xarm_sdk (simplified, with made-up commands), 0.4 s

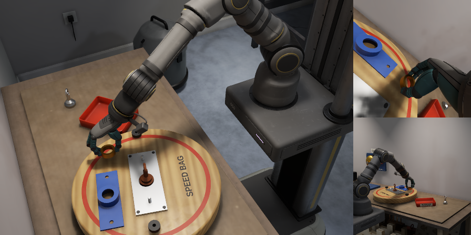R 605 25 966, -1 0 -100, 97 -23 -1, 33, tips 13 15 104, 18 60 105, 3 61 105. Base. Camera 706 725 1752, -28 -65 -70, -91 42 -2
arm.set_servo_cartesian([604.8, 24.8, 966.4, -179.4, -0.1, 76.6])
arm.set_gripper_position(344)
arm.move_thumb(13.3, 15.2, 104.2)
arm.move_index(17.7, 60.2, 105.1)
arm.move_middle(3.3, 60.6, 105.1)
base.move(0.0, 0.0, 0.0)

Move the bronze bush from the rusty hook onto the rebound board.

arm.set_servo_cartesian([604.9, 24.5, 940.9, -179.6, 0.0, 76.6])
arm.set_gripper_position(188)
arm.move_thumb(14.0, 24.8, 102.5)
arm.move_index(17.0, 54.2, 103.5)
arm.move_middle(3.5, 56.8, 104.1)
base.move(0.0, 0.1, 0.0)
